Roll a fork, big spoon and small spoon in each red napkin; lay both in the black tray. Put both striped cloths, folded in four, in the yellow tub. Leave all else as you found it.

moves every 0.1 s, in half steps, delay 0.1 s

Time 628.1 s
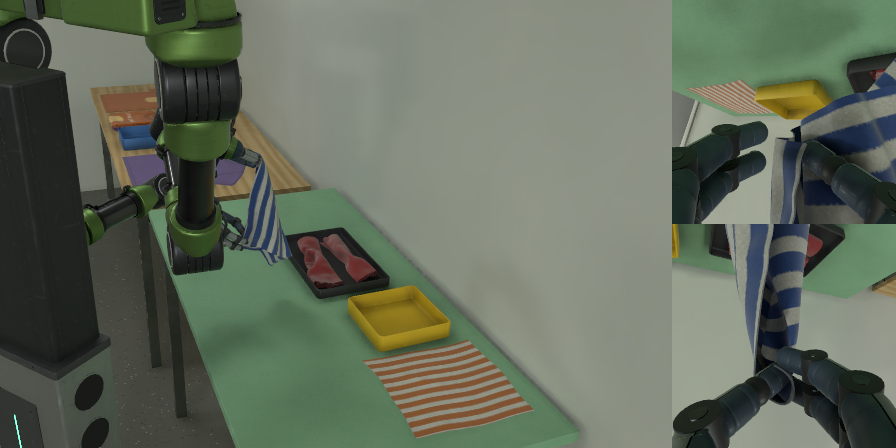C525 R455650658551553567421500561000t500495646i512504648m488503647e437658557 L448701652579557479520508598023t500520645i512480647m488480647e350664576

L519494491t500497500i500504500m500503500
L519496491t500496500i500505500m500504500
L516498491t500497501
Lt500499500i500502500m500501500
Lt500493497i500506497m500505498
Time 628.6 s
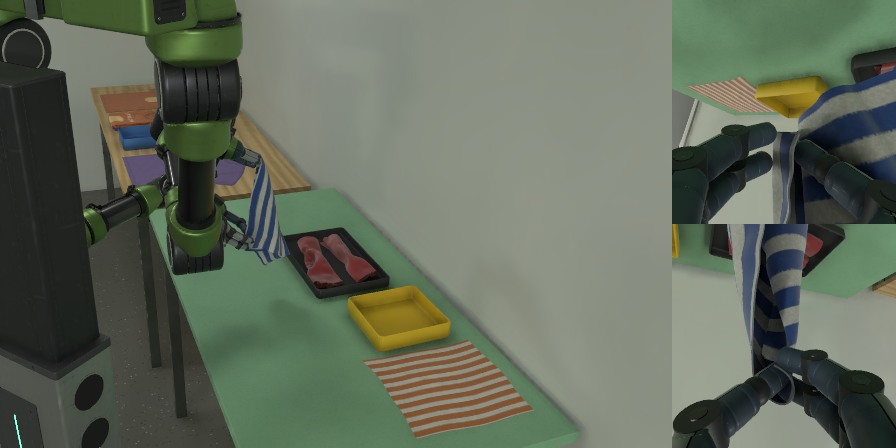C525 R455650658551553567421500561000t500495646i512504648m488503647e437658557 L451700651579557479520508598012t500515645i512486647m488485646e351664577

L502500497t500497499i500502499m500502500
Lt500494498i500505499m500504499
Lt500499502i500502501m500503501
Lt500499502i500502501
Lt500499502i500503501m500503501
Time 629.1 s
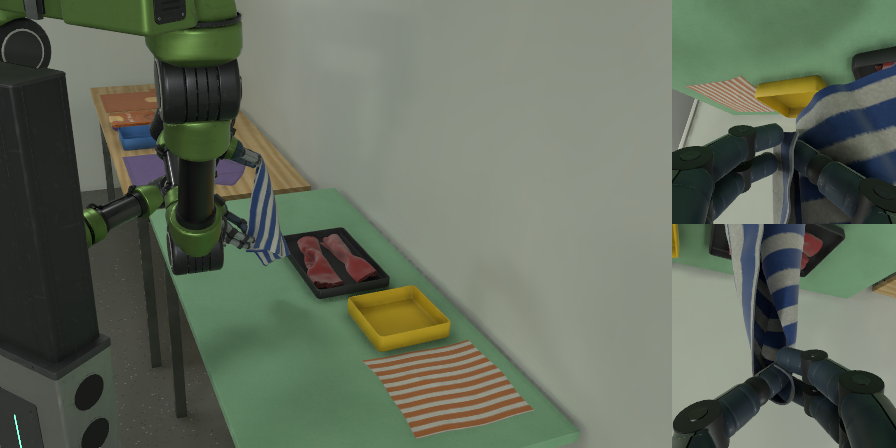C525 R455650658551553567421500561000t500495646i512504648m488503647e437658557 L452700651579557479520508598002t500510645i512491646m488490646e351664577

Lt500496500i500504500m500504500
L500498497t500495500i500505500m500505500
Lt500495500i500505500m500505500
Lt500494500i500505500m500506500
Lt500498499i500506499m500507499
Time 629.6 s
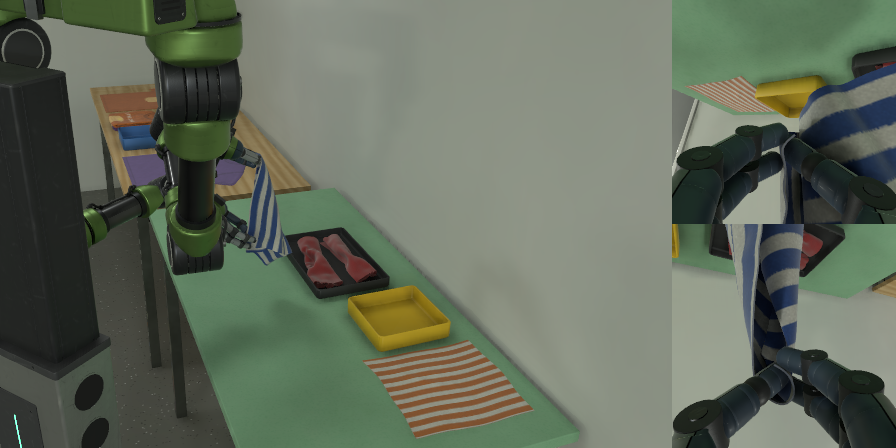C525 R455650658551553567421500561000t500495646i512504648m488503647e437658557 L452700651579557479520508598000t500507647i512494648m488493648e351664577

Lt500491496i500507497m500507497
Lt500484492i500512494m500512494
Lt500479489i500516492m500515492
hold
Li500515493
